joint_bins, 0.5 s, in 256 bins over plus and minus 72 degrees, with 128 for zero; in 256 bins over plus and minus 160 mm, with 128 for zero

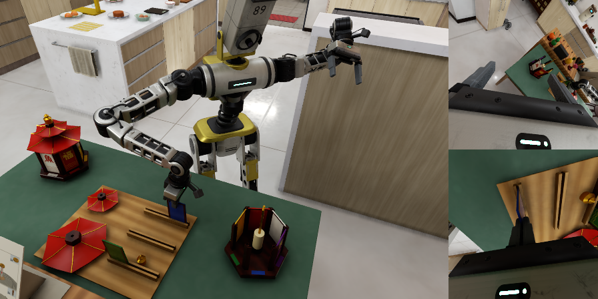R joints 66 73 -82 116 -104 89 -3, 340 -346 123, -12 -13 -98, 73 -68 0, 3. L joints 109 104 -52 134 -64 79 39, 304 311 496, 74 -32 -59, -15 -94 32, 110. Torso joints 454. Base. Camera 1049 -472 953, -71 31 -63, 37 93 3

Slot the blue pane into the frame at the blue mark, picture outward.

132 130 131 130 133 134 129 0 128 128 128 128 128 128 128 255 128 128 128 128
